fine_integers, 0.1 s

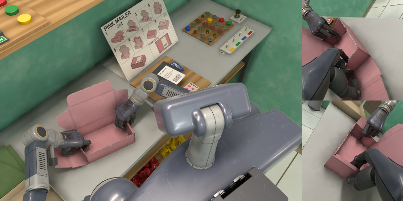R 481 -45 37, 2 7 -100, 10 99 7, 9, tips 15 33 124, 23 56 124, 6 57 124, -10 44 55, -22 42 51. L 498 182 29, 12 -2 -99, 18 98 0, 26, tips 16 -19 107, 16 -75 108, 6 -44 75, -10 -41 67, -22 -39 60. Base. Camera -184 289 1117, 52 -36 -78, -58 -81 -1
48115,-4495,3716,1529,31181,1133,896,1512,3255,12398,2338,5622,12404,559,5680,12388,-995,4392,5526,-2158,4154,5098,49794,18245,2891,2657,30124,-162,2577,1605,-1860,10667,1623,-7516,10755,627,-4358,7450,-983,-4095,6696,-2157,-3935,5989,0,0,0

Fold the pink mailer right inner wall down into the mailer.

48031,-4562,1215,1615,31373,1062,0,1603,4325,12097,2338,5533,12338,563,5550,12309,-1004,4345,5606,-2114,4159,5119,49756,18469,2027,2706,30312,47,2555,1581,-1776,10625,1591,-7521,10766,609,-4334,7535,-953,-4103,6795,-2110,-3934,5898,1,23,5
